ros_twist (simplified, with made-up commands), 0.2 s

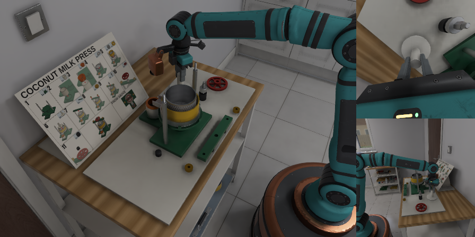R 768 120 83, 1 0 -100, -93 37 -1, 25. Camera 183 838 792, 44 -53 -72, -77 -64 0

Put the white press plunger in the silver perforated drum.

twist: {linear: {x: 0.001, y: 0.006, z: 0.067}, angular: {x: 0.00, y: 0.00, z: 0.00}}
gripper: {position: 0.000}
